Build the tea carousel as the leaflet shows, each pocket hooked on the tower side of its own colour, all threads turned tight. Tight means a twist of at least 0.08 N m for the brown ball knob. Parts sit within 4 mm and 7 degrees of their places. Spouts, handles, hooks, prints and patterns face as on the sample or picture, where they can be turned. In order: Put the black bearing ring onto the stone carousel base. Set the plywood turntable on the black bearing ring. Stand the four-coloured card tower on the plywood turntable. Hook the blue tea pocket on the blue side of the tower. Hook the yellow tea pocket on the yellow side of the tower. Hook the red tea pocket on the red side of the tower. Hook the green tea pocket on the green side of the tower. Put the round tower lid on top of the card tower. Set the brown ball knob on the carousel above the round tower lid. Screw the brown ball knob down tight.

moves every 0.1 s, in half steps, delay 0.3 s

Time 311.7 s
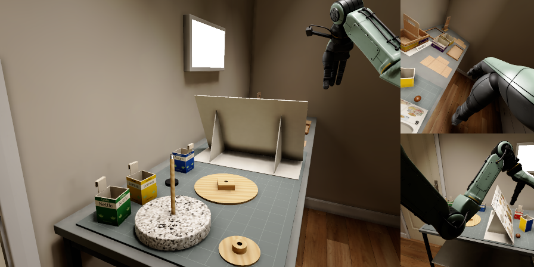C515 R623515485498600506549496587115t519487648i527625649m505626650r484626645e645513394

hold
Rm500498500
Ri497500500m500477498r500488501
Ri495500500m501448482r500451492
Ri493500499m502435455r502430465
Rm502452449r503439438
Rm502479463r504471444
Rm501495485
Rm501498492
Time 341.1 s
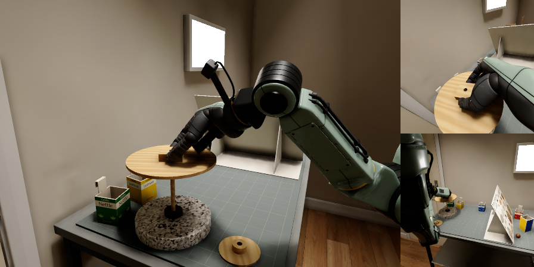C515 R488547379427568500500501600027t519525648i520589650m508554576r486551567e601562360

R502556501
R500564500
R501566498
R503568499
R502566501
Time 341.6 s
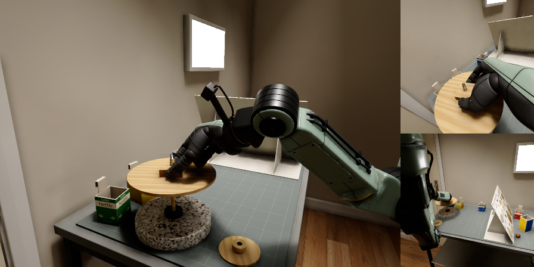C515 R488558380427569500500501600027t519525648i520589650m508554576r486551567e605565361

R500556500
R502544501
R503528499
R500516500
hold
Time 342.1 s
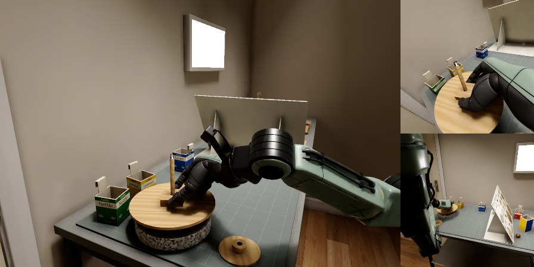C515 R488575379427568500500501600027t519525648i520589650m508554576r486551567e612569362

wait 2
Rt502513498i502487498
Rt499500500i500499500
Rt500499500i500501500
hold
Rt501500500i500501500
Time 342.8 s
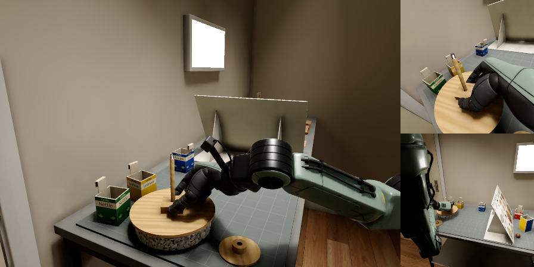C515 R488578379427568500500501600028t519524649i520589650m508554576r486551567e613569362

Rt500499500
Rt500495500i500504500m500500501r500500501
Rt500490500i500509500m500499506r500498506
Ri500509500m500498509r500497508
Ri500505500m500498509r500497508
Rm500500507r500500506
R504498501m500501505r500500504
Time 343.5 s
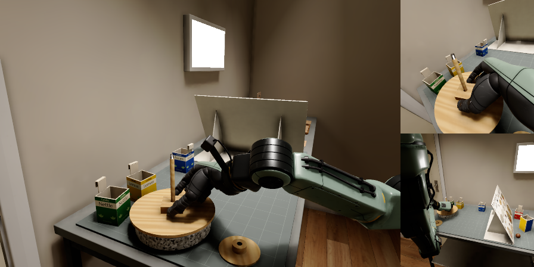C515 R488578379427568500500501600040t519516649i519597650m508553579r486550571e613569362

R513492499r500501503
R522484500
R528476505
R529474508
R519482508
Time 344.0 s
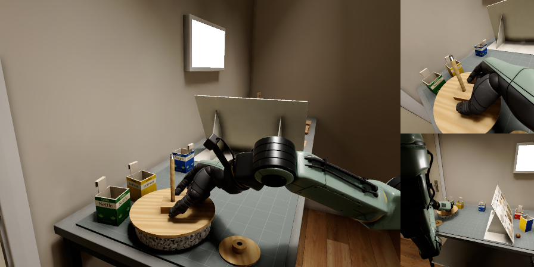C515 R490577379427568500500501600045t519512649i519600650m508553589r486548579e614570362

R508492506
hold
hold
hold
Rt500499500i501502500m500500502
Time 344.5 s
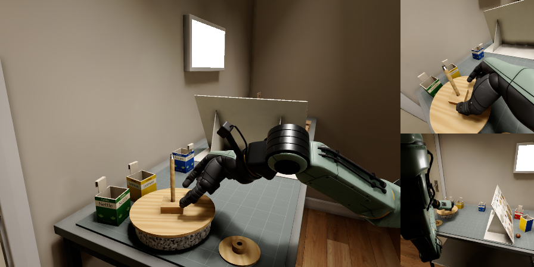C515 R495572381427568500500501600045t519512649i519600650m508553589r486549580e617571363

Rt500493501i503509501m499502518
Rt500483501i506517501m498519543
Rt501483500i508517500m499557555
Rt500482498i507515499m501567541
Ri505509499m502546517
Rm502524501
Rm501510499
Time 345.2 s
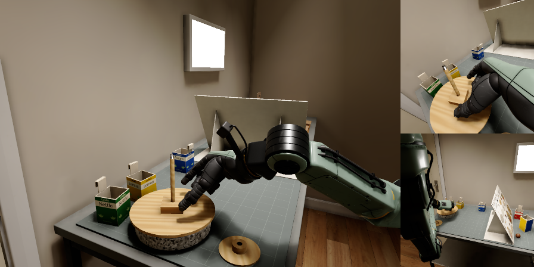C515 R495572381427568500500501600077t519497650i525616651m506571633r486549580e617571363

Ri501501500
Rt500505501i501500500m500499500
R505498506t500509501i500496500m500494500
R511496515t500511501i500492500m500490500
R522490535t500511500i500490500m500489500
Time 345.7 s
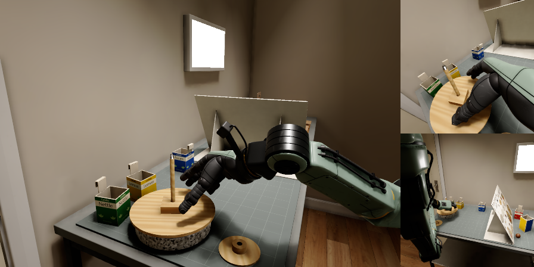C515 R495572381427568500500501600115t519487647i530624650m508625650r486549580e617571363

R533482552t500511500i500490500m500489500
R542470566500498500500t500505500i500490500m500489500
R547456573t500505500i500495500m500495500
R546446575500498500500t500503500i500495500m500496500
R542440573500498500500t500505500i500499500m500499500
